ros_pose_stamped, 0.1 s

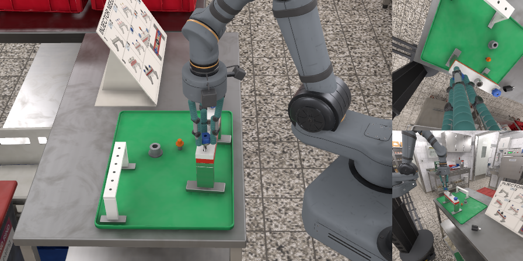R 475 93 172, 1 0 -100, 94 34 1, 25. Camera -260 906 1090, 53 -56 -63, -74 -67 -3
pose: {position: {x: 0.4747, y: 0.0929, z: 0.1716}, orientation: {x: 0.574, y: 0.819, z: 0.002, w: 0.006}}
gripper: {position: 0.0247}

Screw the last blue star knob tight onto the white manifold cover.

pose: {position: {x: 0.4752, y: 0.0952, z: 0.1656}, orientation: {x: 0.574, y: 0.819, z: 0.002, w: 0.006}}
gripper: {position: 0.0152}
